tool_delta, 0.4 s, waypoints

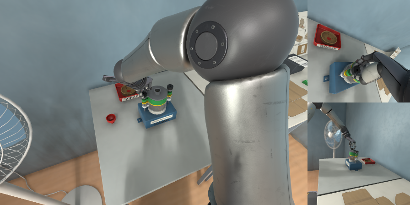R -44 411 420, 0 100 1, 42 -1 91, 16, tips 7 25 103, 20 52 105, 6 56 105, -8 36 47. Base. Head -22 48. Camera 581, 0 74 67, 100 0 0

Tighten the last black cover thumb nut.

R496500500501500521485t518548463i496471484m497471482r500500500 B500500500 E501500
